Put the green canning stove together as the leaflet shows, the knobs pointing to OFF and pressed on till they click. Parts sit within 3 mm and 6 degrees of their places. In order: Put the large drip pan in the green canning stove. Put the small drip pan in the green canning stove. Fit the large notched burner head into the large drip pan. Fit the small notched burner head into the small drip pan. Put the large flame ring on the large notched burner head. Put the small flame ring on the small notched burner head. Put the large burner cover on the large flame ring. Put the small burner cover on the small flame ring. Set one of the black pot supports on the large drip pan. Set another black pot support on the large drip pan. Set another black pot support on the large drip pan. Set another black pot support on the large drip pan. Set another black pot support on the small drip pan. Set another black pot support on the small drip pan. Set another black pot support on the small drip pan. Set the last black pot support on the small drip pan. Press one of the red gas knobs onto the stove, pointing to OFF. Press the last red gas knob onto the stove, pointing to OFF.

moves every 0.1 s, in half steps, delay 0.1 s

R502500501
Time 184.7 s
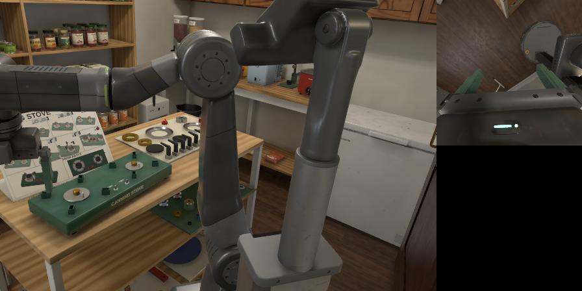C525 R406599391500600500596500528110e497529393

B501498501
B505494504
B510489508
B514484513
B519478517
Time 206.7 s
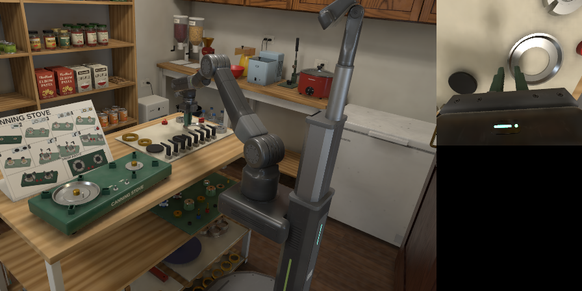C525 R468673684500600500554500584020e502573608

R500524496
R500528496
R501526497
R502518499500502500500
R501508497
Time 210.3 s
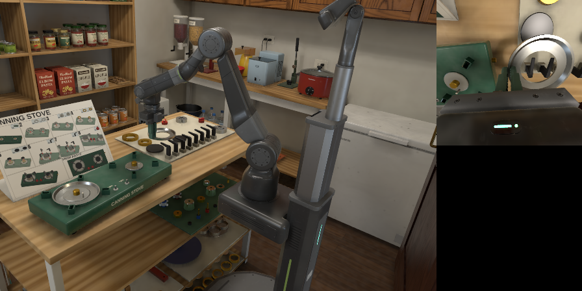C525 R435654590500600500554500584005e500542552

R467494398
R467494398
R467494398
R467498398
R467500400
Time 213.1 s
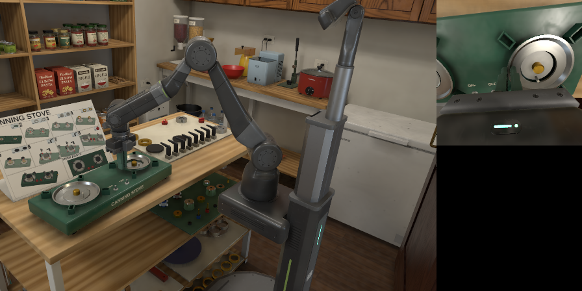C525 R417665538500600500554500584005e488548529

R503508501
hold
hold
R502498499500500500512
hold
hold
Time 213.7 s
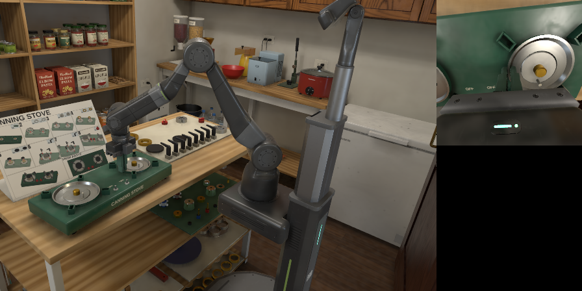C525 R416667538500600500554500584005e487549528

hold
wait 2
R503484501
R507468505
R520458526500498500500
R534456550500496500500
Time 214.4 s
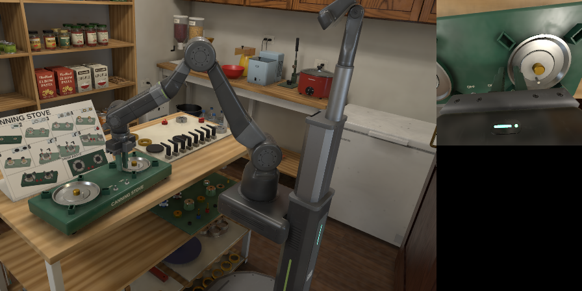C525 R417664538500600500554500584017e489548529

R549466574500494500500
R558480587500492500540
R560490593500490500540
R560492593500492500540
R560496593502492499540
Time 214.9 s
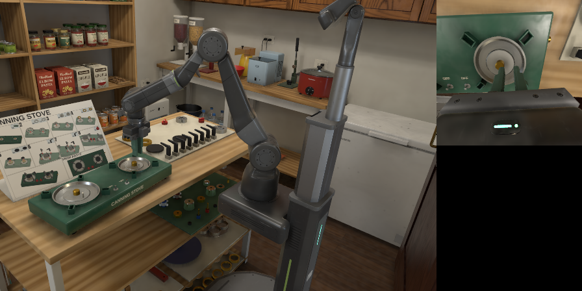C525 R429657558500600499548501588017e499541538

R561496595502490499540
R561498595500490500540
R561498595500492500500
R560498593502492499500
R560496593502492499500
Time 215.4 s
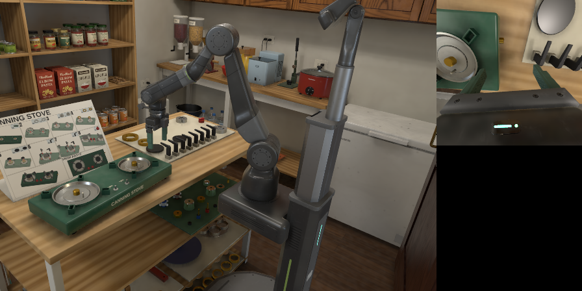C525 R445656583500600499540501591096e507538549

R560496593502492499500
R560498593503490501500
R560498593503490501500
R560496593500492500500
R560496593500492500500
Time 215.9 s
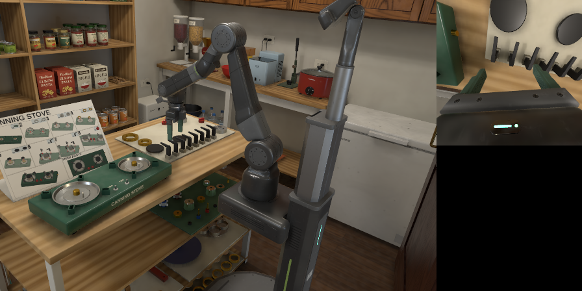C525 R461656609499600500532500595096e512538559

R560498593502492499500
R560498593502492499500
R558498594502490499500
R560498593502490499500
R559498591502492499500
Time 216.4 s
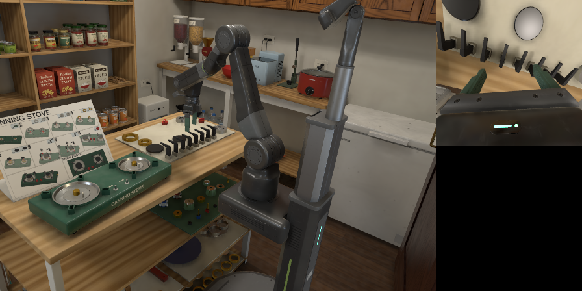C525 R477655635499600499524501597096e516540572

R559496591502492499500
R559498591502492499500
R559498591500492500500
R559498591500492500500
R559500591502490499500
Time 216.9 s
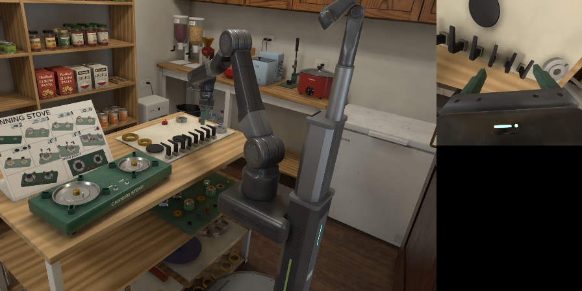C525 R493655661500600499516501599096e520546587

R559506591502490499500
R556518588502492499500
R553532583502492499500
R543552568502494499500
R533566548500496500500
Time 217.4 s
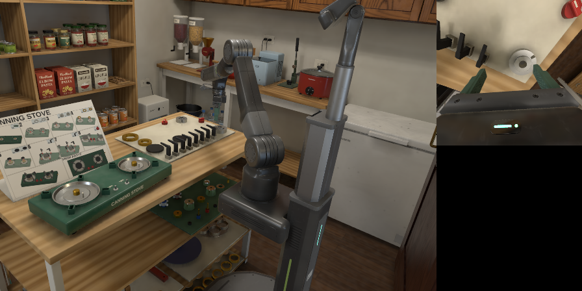C525 R510661688500600500507500600096e524561608

R517558525
R506538508
R502516499
hold
hold
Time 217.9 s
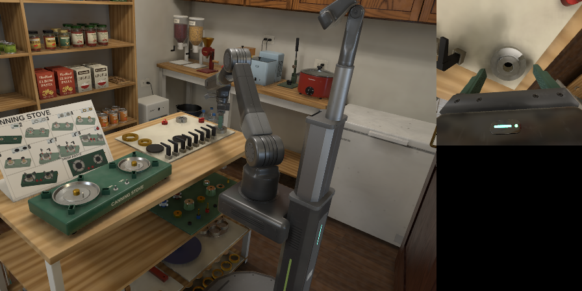C525 R514672693500600499506501600096e524567614

hold
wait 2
R497498495
hold
hold
R500498496
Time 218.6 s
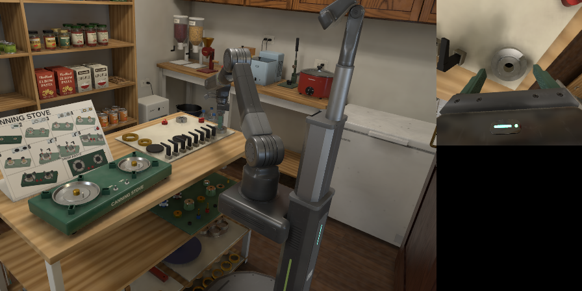C525 R513672693500600499506501600096e524566614

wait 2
R501504497
R501512497
R501522497
R501528497503498501500
R500526496
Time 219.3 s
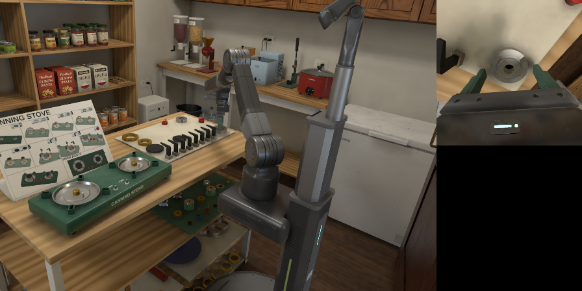C525 R513675693500600499506501600096e524567614

R500520496
R499512498
hold
hold
R501496497500500500460
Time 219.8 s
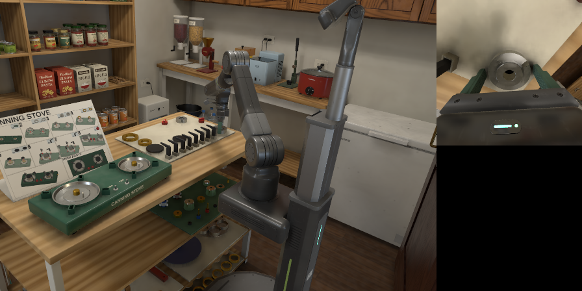C525 R513680692500600500505500600096e523569616

R501498497500500500460
R501498497500500500460
R501498497500500500460
R501498497500500500490
R501498497500500500490
R501498497500500500490
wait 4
R500482496
